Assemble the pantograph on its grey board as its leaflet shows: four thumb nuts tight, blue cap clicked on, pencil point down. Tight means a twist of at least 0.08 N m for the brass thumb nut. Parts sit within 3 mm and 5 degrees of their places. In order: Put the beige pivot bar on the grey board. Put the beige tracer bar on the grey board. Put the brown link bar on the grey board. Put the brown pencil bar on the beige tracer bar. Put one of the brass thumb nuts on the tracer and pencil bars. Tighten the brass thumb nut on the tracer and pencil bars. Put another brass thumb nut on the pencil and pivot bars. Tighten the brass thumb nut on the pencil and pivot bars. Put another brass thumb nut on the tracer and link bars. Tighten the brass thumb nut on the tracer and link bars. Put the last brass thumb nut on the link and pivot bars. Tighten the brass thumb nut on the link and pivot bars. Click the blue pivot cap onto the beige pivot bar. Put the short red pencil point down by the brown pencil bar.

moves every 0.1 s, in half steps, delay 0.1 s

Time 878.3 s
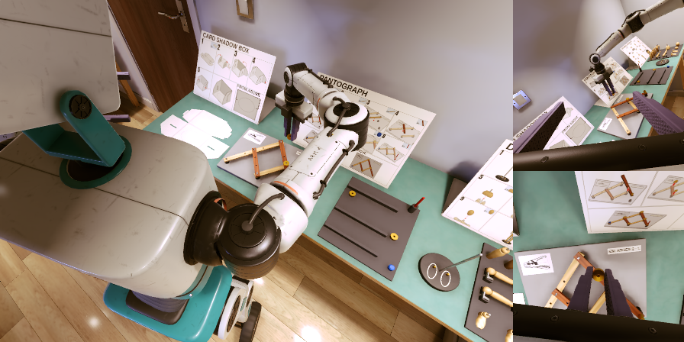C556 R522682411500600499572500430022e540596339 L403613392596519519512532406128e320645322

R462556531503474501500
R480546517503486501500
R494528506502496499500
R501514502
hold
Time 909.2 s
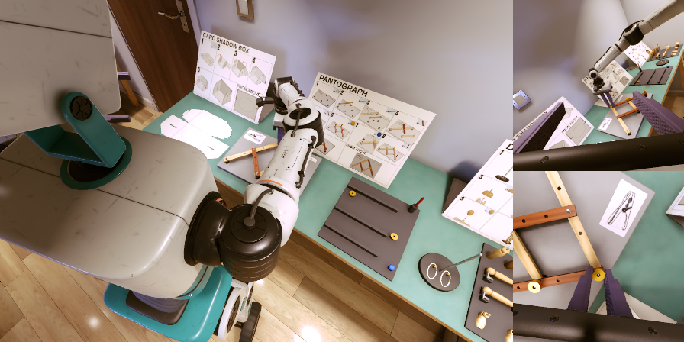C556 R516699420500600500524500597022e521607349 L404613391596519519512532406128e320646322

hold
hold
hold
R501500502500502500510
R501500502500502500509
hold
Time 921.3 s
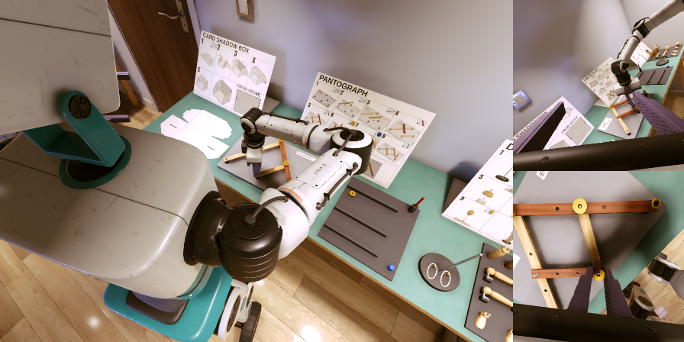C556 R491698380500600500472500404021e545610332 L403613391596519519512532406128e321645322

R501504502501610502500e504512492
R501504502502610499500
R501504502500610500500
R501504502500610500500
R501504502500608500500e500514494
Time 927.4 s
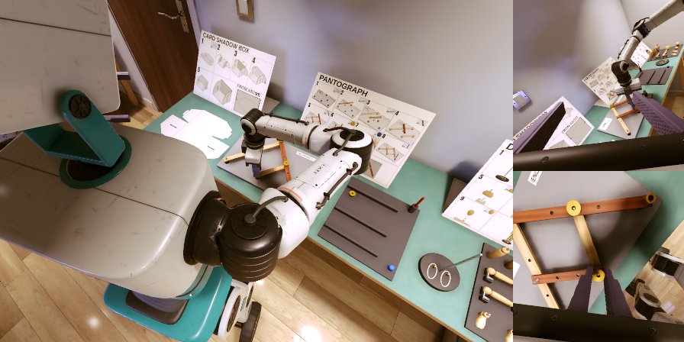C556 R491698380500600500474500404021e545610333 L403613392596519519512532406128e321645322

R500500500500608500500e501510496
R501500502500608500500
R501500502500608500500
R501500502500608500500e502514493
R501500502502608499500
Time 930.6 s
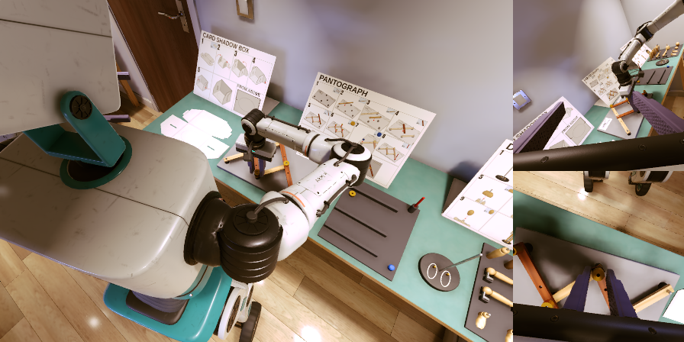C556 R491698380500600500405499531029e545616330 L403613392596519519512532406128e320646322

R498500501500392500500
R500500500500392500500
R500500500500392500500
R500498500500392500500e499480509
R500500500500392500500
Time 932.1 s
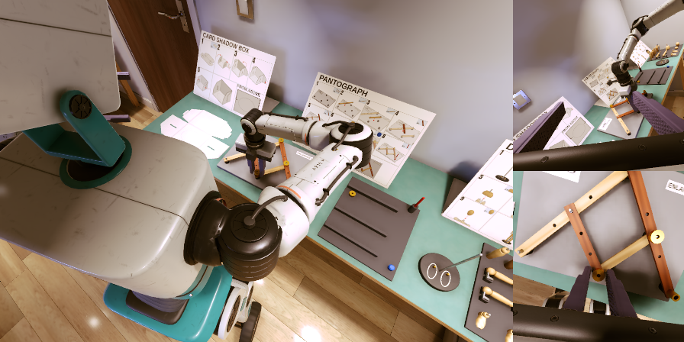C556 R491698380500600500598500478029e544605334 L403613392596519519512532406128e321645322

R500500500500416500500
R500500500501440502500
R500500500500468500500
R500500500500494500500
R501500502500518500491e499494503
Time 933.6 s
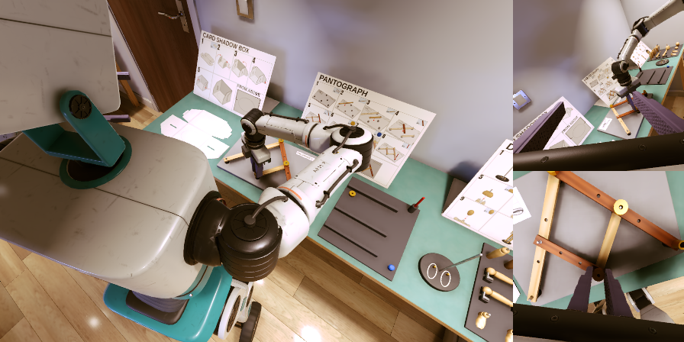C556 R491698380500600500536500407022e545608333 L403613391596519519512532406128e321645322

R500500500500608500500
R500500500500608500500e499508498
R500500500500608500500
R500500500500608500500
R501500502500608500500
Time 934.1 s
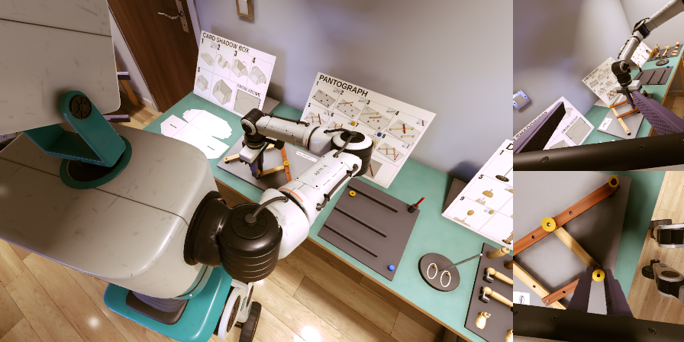C556 R491698380500600500438500422022e545611332 L403613392596519519512532406128e321646322

R501500502500608500500
R501500502500608500500e499512496
R501500502500608500500
R501500502500608500500
R501502502502608499500e500514494
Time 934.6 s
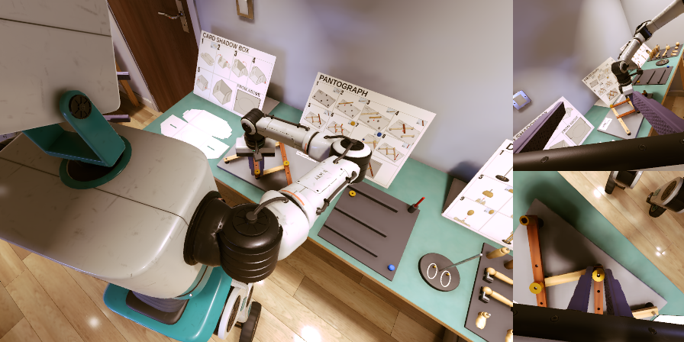C556 R491698380500600499401500515022e545615330 L403613391596519519512532406128e321645322

R501502502502608499500
R501502502500606500500
R501500502500608500500e500514494
R501502502502608499500
R500502500502604499510
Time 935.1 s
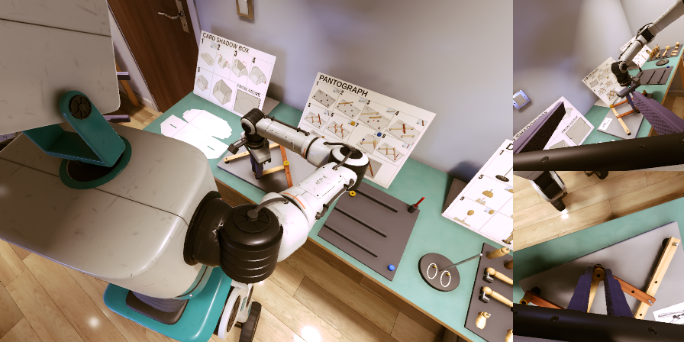C556 R491698380500600500473500596022e544621328 L403613391596519519512532406128e321646322

R500502500500584500507
R500500500500560500500e499506496
R500500500502532499500
R500502500
hold
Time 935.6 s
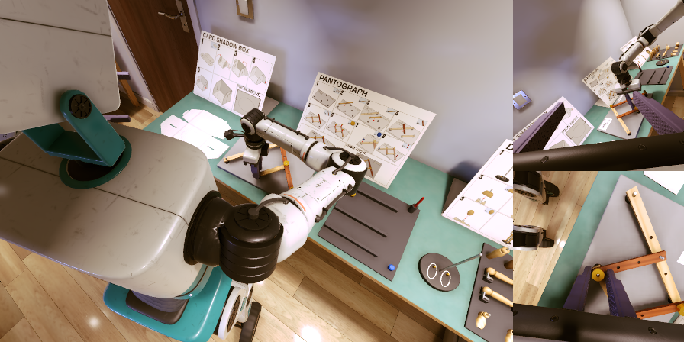C556 R491698381500600500530500595029e544623327 L403613392596519519512532406128e321645322

R500500500
hold
hold
R500500500498456501500
R500500500498412501500
R500500500500396500500e504480507
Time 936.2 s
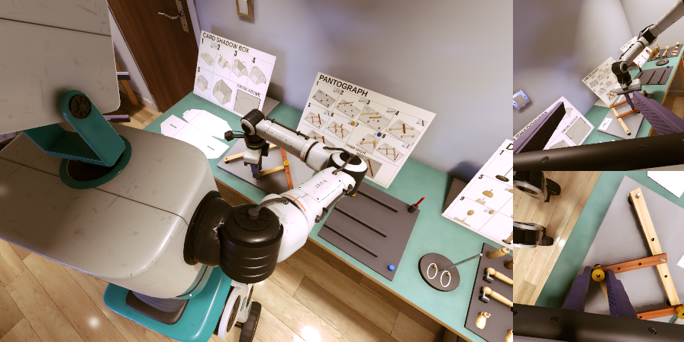C556 R491698380500600500517500599029e544623328 L403613391596519519512532406128e321645322

R500500500500394500500
R500498500500392500500
R500500500500392500500e502480508
R500500500500392500500
R500500500500392500500
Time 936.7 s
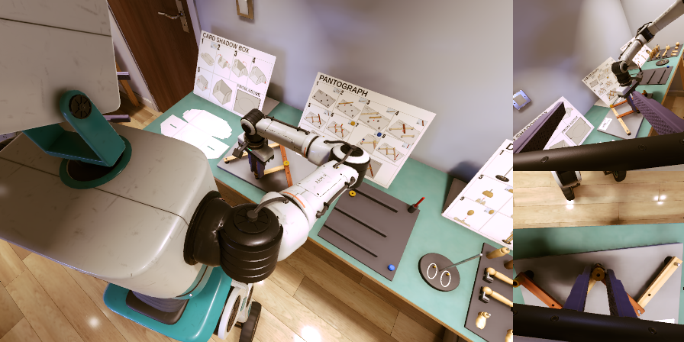C556 R491698380500600500424500565029e545617330 L403613392596519519512532406128e321645322

R500500500498392501500
R500498500498392501500e499482509
R500498500500392500500
R500500500500392500500
R500500500500394500500e500484506
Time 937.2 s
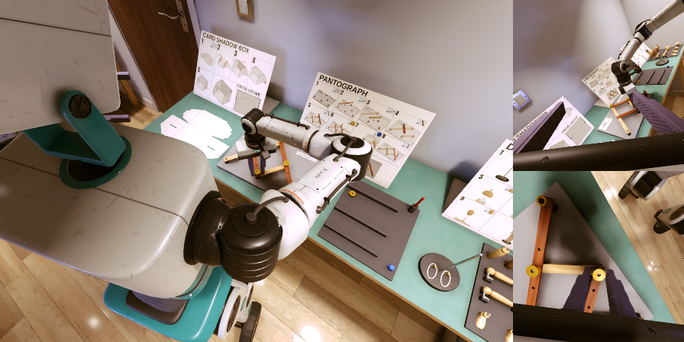C556 R491698380500600500405500467029e545613331 L403613392596519519512532406128e321645322

R500500500500394500500
R500500500500392500500
R499500498500392500500
R500498500500392500500e498484507
R500500500500392500500
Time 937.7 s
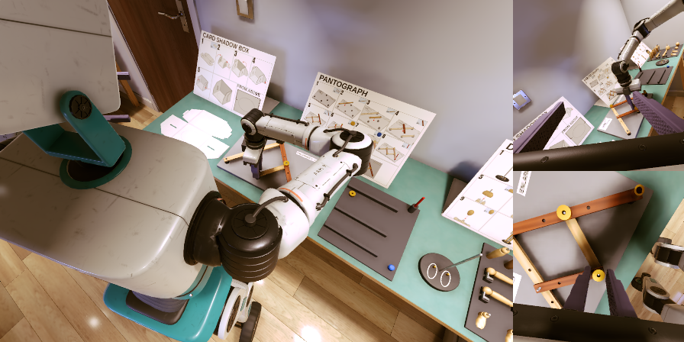C556 R491698380500600500490500400029e545609333 L403613392596519519512532406128e321646322

R501500502500392500500
R500500500500392500500e499486504
R500500500500392500500
R500500500500392500500
R500498500500392500500
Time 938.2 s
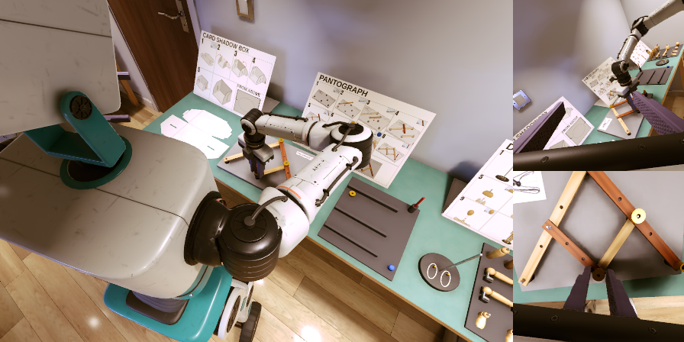C556 R491698380500600500575500434029e544606334 L403613392596519519512532406128e320646322

R500498500500392500500e497486505
R500500500500392500500
R500500500500396500488
R500500500498416501500
R500500500498440501500
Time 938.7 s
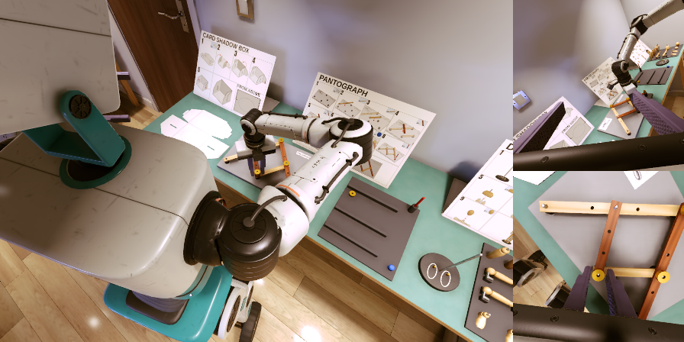C556 R491698380501600500593499538029e544603335 L403613392596519519512532406128e321646322

R500500500500468500500
R500500500500494500500
R500500500500518500492e502494499
R500500500500542500500
R500500500500572500500
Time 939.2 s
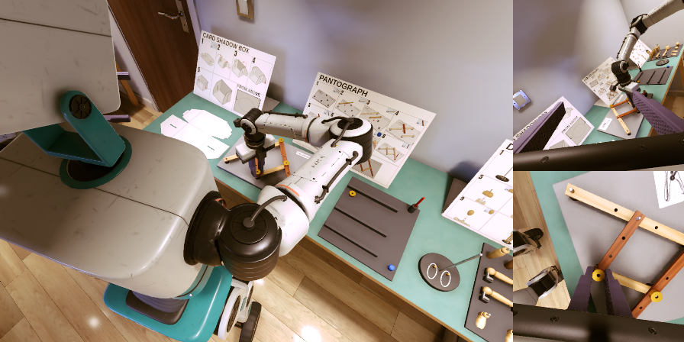C556 R491698380500600500586500551021e544603335 L403613392596519519512532406128e321646322

R500500500500596500500
R500502500500606500500e501506497
R500500500500608500500
R500500500500608500500
R500502500500608500500
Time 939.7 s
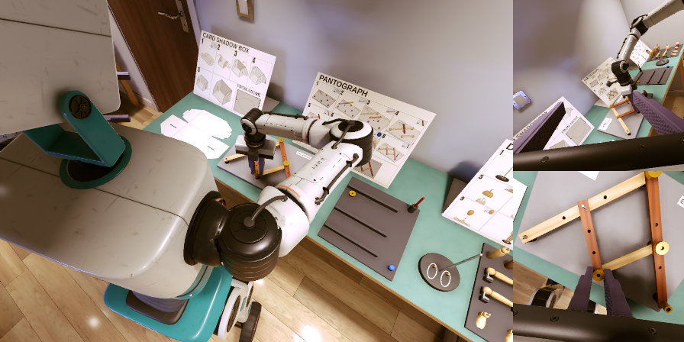C556 R491698380500600500594500466021e544605334 L403613391596519519512532406128e321645322

R500502500500608500500
R500502500500608500500e501504497
R500502500500608500500
R500502500500606500500
R500502500500608500500
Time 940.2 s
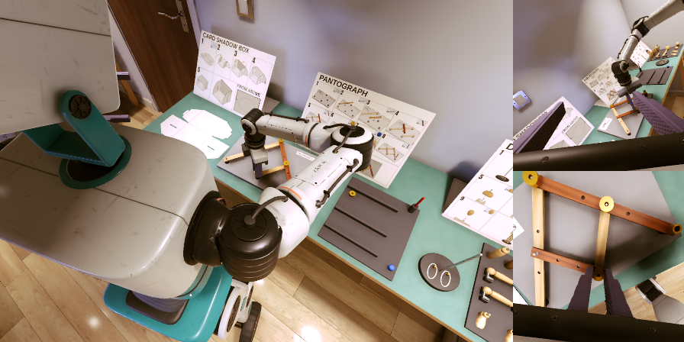C556 R491698380500600500518500402021e545608333 L403613391596519519512532406128e321645322

R500502500500608500500
R500502500500608500500e499510498
R501502502500608500500
R501502502500608500500
R501502502500608500500
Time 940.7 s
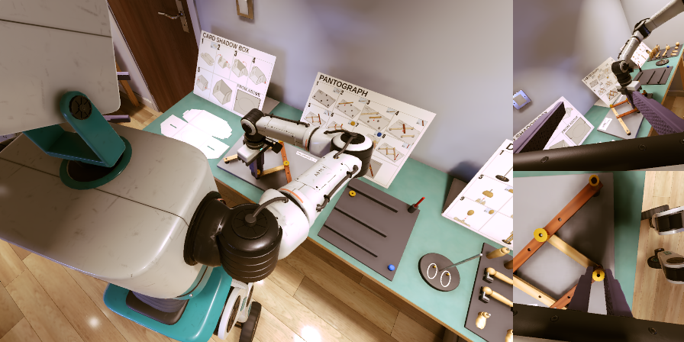C556 R491698380500600500424500435021e545612332 L403613391596519519512532406128e320646322

R501502502500608500500e499512496
R501502502500608500500
R501502502500608500500
R501502502500608500500
R501502502500608500500e500512494
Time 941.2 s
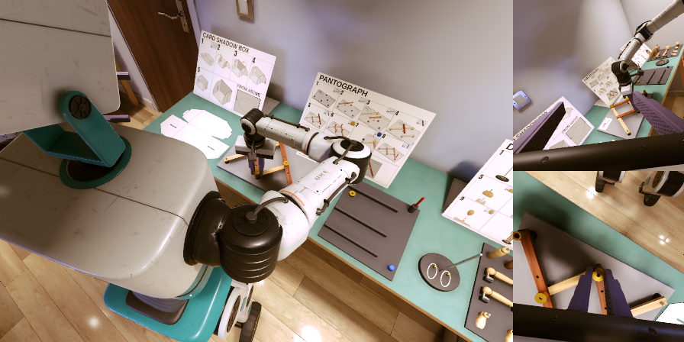C556 R491698380500600500406500533021e545616330 L403613391596519519512532406128e321646322

R501502502502608499500
R501502502502608499500
R503502501500604500510
R503502501500584500508e502510493
R503502501500560500500
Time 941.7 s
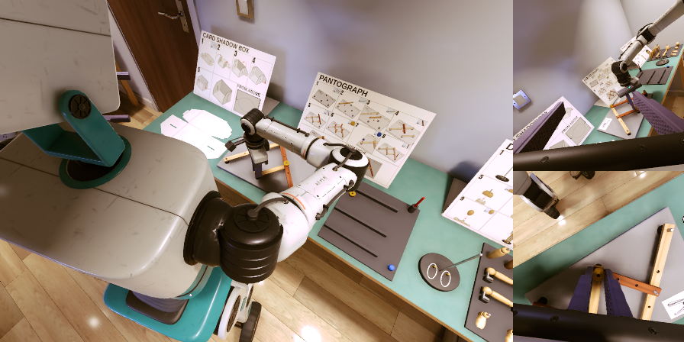C556 R491698380500600500480500598021e544621328 L403613391596519519512532406128e321645322

R501502502500532500500
hold
hold
R499500498
hold
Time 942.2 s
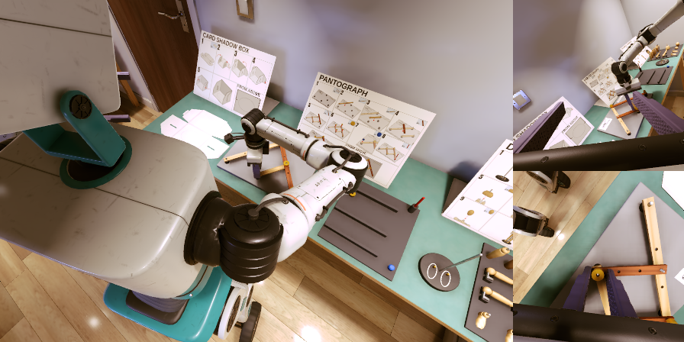C556 R491698381500600500508500600029e544622328 L403613392596519519512532406128e321646322

hold
hold
R500500500500474500500
R500500500500446500500
R500498500500420500500
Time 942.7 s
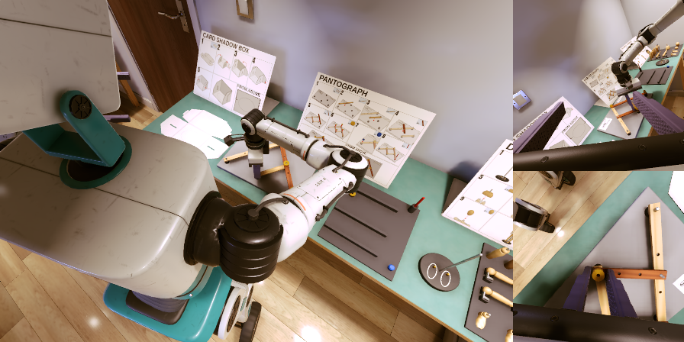C556 R491699380500600500487500599029e544621328 L403613392596519519512532406128e321646322

R500498500500402500500e504478507
R500500500500394500500
R500500500500392500500
R500500500500392500500
R501500502500392500500e501480508
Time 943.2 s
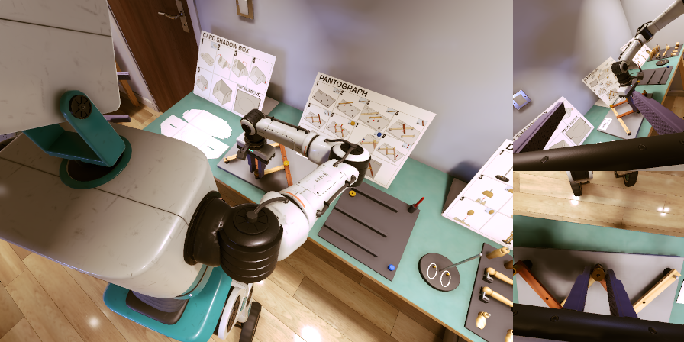C556 R491698380500600500415500552029e545617330 L403613392596519519512532406128e321646322

R500500500498392501500
R500500500500392500500
R500500500500392500500
R500500500500392500500e500482506
R500500500500392500500
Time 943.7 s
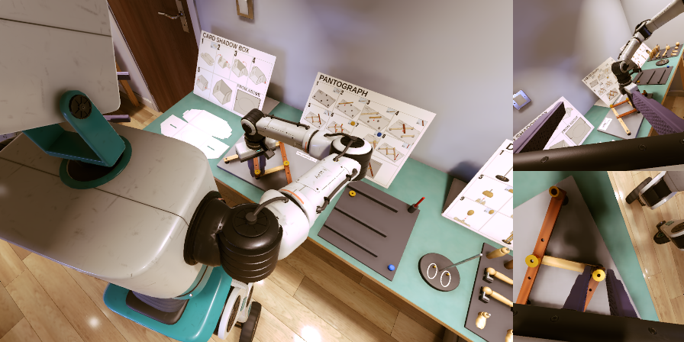C556 R491698381500600500412500452029e545613331 L404613391596519519512532406128e321645322

R500500500500392500500
R500500500500392500500
R500500500500394500500e498484507
R500500500500394500500
R500500500500392500500
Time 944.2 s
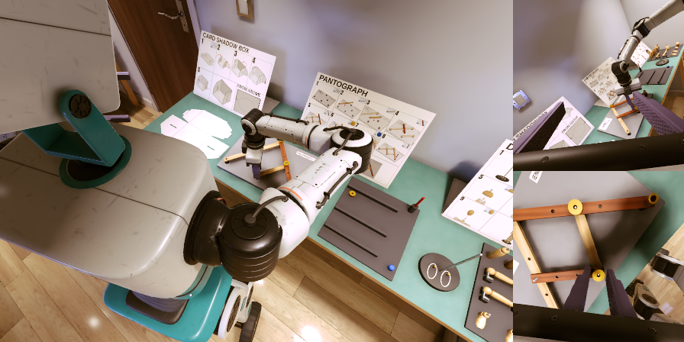C556 R491698381500600500497500400029e545609333 L403613392596519519512532406128e321645322

R500500500500392500500
R500500500500392500500e499486504
R500500500500392500500
R500500500500392500500
R500498500500392500500
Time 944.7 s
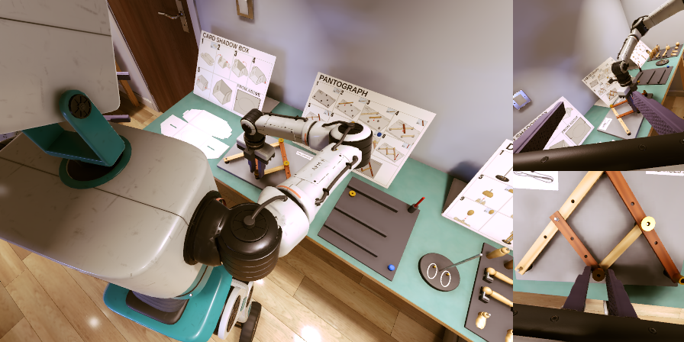C556 R491699380500600500585500447029e544606334 L403613392596519519512532406128e321645322

R500500500500396500500e499484504
R500500500500416500500
R500500500500440500500
R500500500500468500500
hold
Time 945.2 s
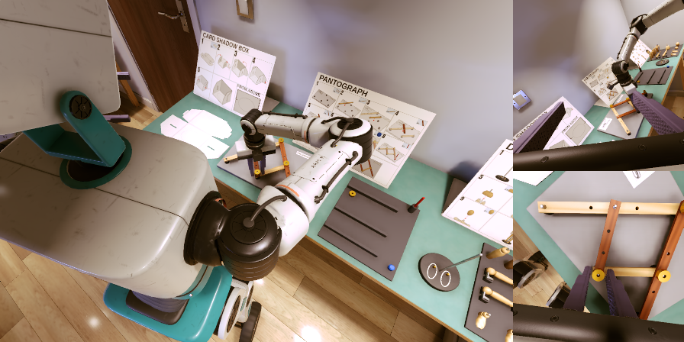C556 R491698380501600500597499523029e544603335 L403613391596519519512532406128e321646322

hold
R500500500500500500487
hold
hold
hold
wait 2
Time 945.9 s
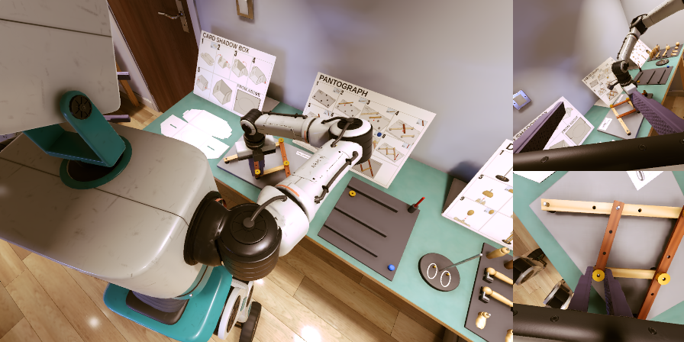C556 R491698380501600500597499524022e544603335 L403613392596519519512532406128e321646322

R500500500500508500492
R500500500500546500500
R500500500500588500500
R500500500500604500500e501506497
R500500500501608502500
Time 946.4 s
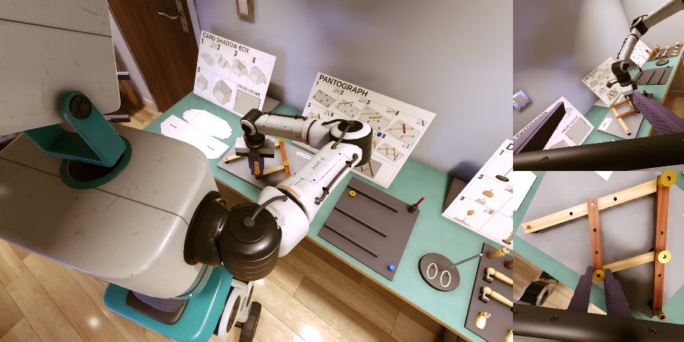C556 R491698380500600500595500469021e544605334 L403613392596519519512532406128e321646322

R500500500500608500500
R500500500500608500500
R500500500500608500500e499510498
R500500500500608500500
R500500500500608500500
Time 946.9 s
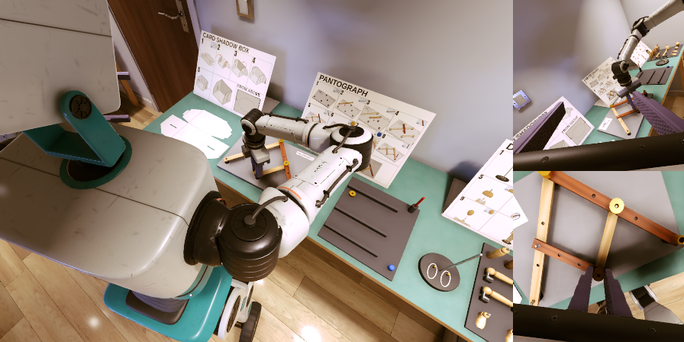C556 R491698380500600500531500405021e545608333 L403613392596519519512532406128e321646322

R500500500500608500500e503508495
R500500500500608500500
R500502500500608500500
R501500502500608500500
R501502502500608500500e499508498
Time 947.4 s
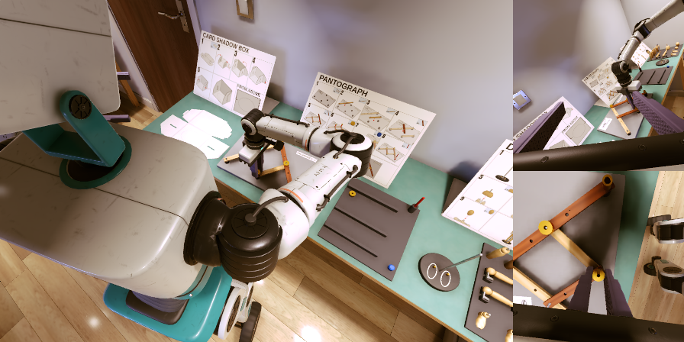C556 R491698380500600500426500433021e545612331 L403613391596519519512532406128e321646322

R501502502500608500500
R501502502500608500500
R501502502500608500500
R501502502502608499500
R501502502502608499500e499512496
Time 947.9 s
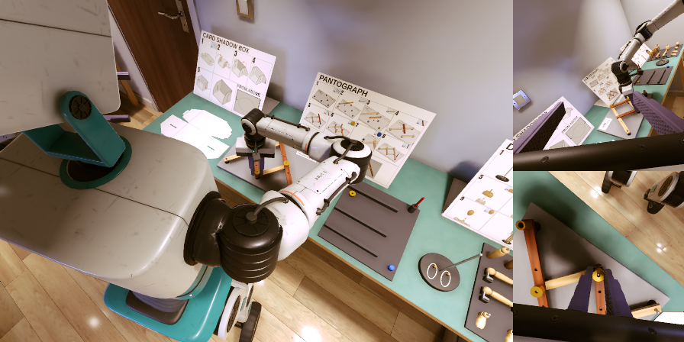C556 R491698380500600500402500521021e545615330 L403613391596519519512532406128e321646322

R501502502500608500500
R501502502500608500500
R501502502500606500500
R500502500500600500500e498512494
R500502500500586500490
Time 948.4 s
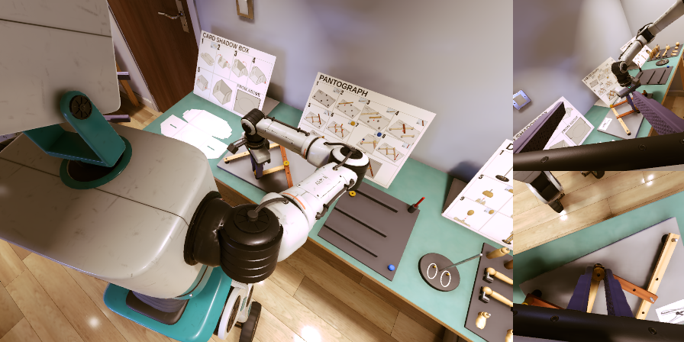C556 R491699380500600500466500594023e544620329 L404613391596519519512532406128e321646322

R500502500500552500490
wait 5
R498500501500502500510
R498500501500502500509
hold
hold
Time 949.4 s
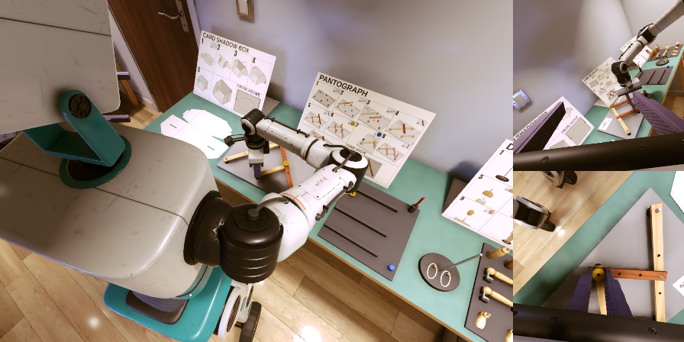C556 R491699380500600500497500600021e544621328 L404613392596519519512532406128e321645322

hold
hold
hold
hold
R502482499
R502464499
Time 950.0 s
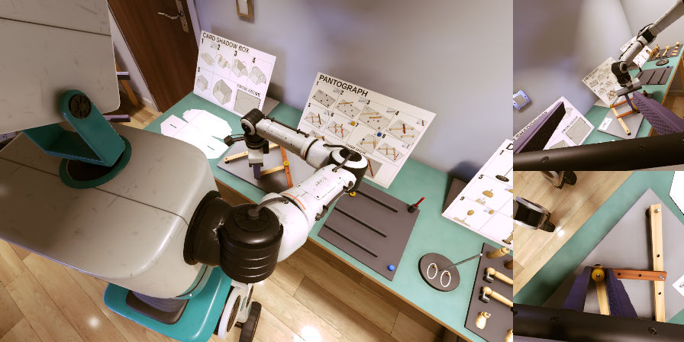C556 R491699381500600500498500600030e544621328 L403613392596519519512532406128e321645322

R510470499502498499500
R522484495500494500500
R541494491500488500500
R562500484500482500500
R586502479500476500500e546482447
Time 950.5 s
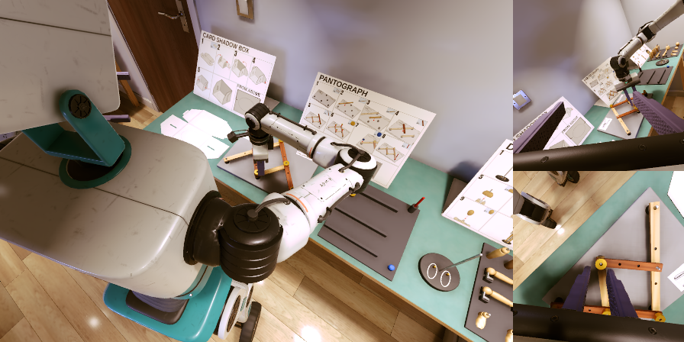C556 R496693379500600500493500600030e548618325 L403613392596519519512532406128e321645322

R601502476500472500500e550472440
R610504475500470500500
R611504473498468501500
R611504473498468501500
R611504473500468500500
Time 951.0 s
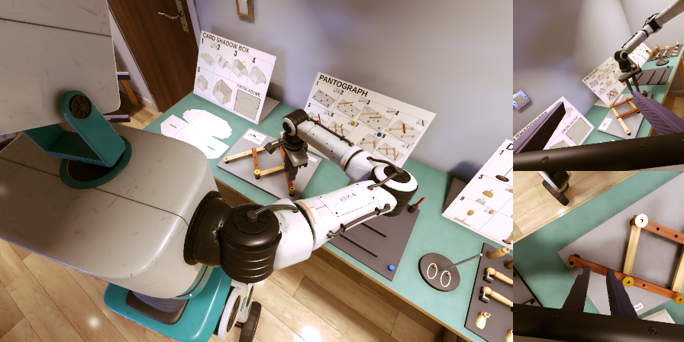C556 R524693373500600500466500594030e561612308 L403613392596519519512532406128e321646322

R612502475500470500500
R610502475499470498500
R610504475499468498500
R609504474500468500500e511482467
R605502475500470500500
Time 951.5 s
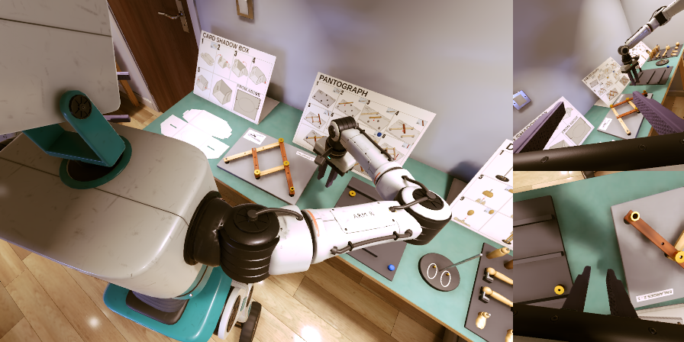C556 R555694365499600500440500580030e566608293 L403613392596519519512532406128e321646322

R594502478501474497500
R572504483501480497500
R551506488499486498500
R527510493499492498500
R510514497
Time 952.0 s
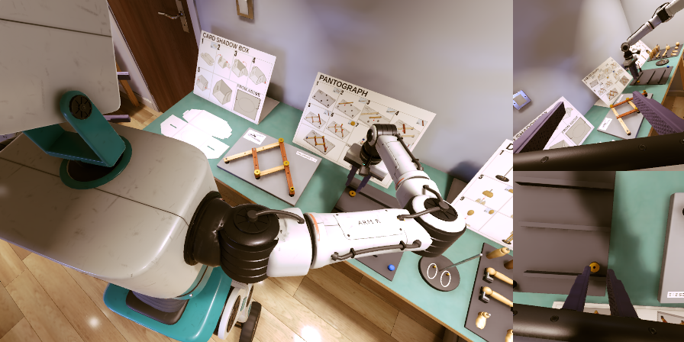C556 R578695360499600500424499565030e567606289 L403613391596519519512532406128e321646322

R502510499
hold
hold
R500508500500494500500
R500516500500488500500
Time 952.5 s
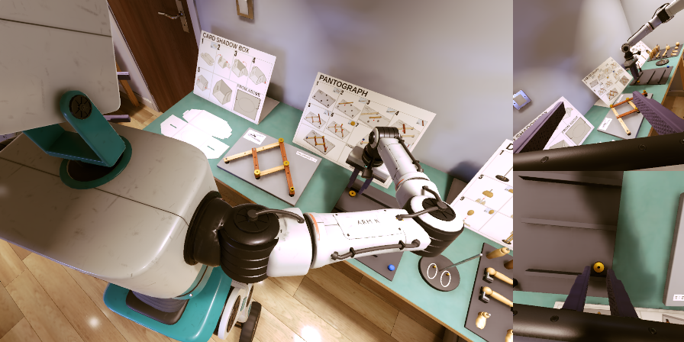C556 R579697360500600500423500564030e567607289 L403613392596519519512532406128e321646322

R498528501500484500500
R498534501500480500500
R500528500500484500500
R500520500500490500500
R500518500
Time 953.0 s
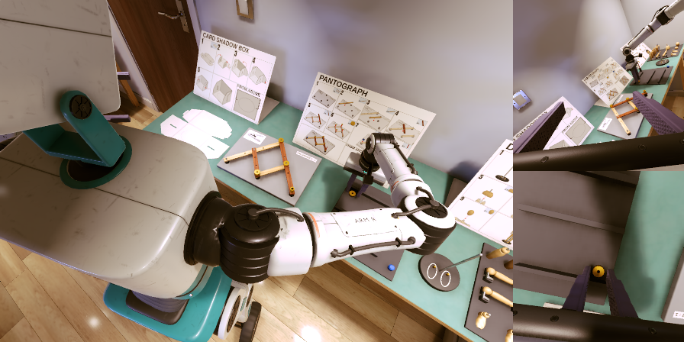C556 R579704360500600500415500552030e566610291 L403613392596519519512532406128e321646322

R500516500500498500486
R500512500
R500508500
hold
hold
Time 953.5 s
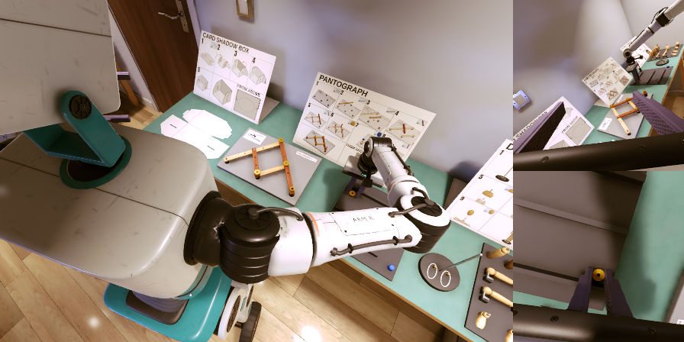C556 R579708360500600500413500550021e566611292 L403613391596519519512532406128e321646322

R500504500500500500492
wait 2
R500488500
R500470500
R496452501500496500500
R489446506500488500500
R478462511500476500500e503482503
